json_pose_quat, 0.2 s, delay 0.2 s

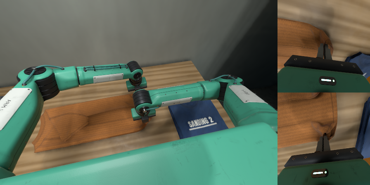R 379 -98 879, 0 -9 -100, 0 -100 9, 2. L 557 -101 877, 0 -10 -100, 1 -99 10, 4. Base. Head -12 54. Camera 127 -15 1509, 57 -12 -82, -20 -98 0
{"right": {"position": [0.379, -0.098, 0.879], "rotation": [0.043, 0.999, 0.001, 0.002], "gripper": 0.002}, "left": {"position": [0.557, -0.101, 0.877], "rotation": [0.050, 0.999, 0.003, 0.000], "gripper": 0.004}, "base": [0.000, 0.000, 0.000], "head": [-0.202, 0.951]}

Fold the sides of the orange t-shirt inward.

{"right": {"position": [0.378, -0.121, 0.845], "rotation": [0.024, 1.000, 0.000, 0.002]}, "left": {"position": [0.556, -0.124, 0.845], "rotation": [0.031, 1.000, 0.003, 0.002], "gripper": 0.002}}
